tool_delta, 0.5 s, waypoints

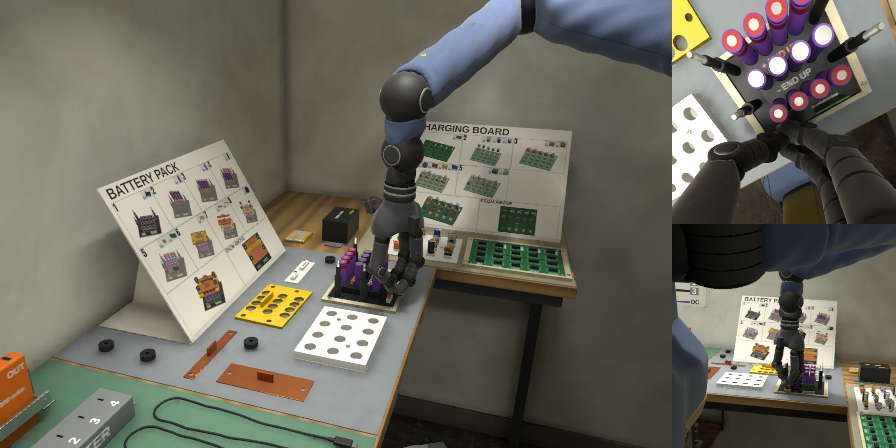R 119 474 927, -1 100 0, 79 1 61, 0, tips 0 -4 174, 15 4 176, -15 4 176. Base. Camera 1320, 0 35 94, 100 -1 0

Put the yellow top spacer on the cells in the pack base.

R515479431499500524500t500515491i500487494m500487494 B500500500
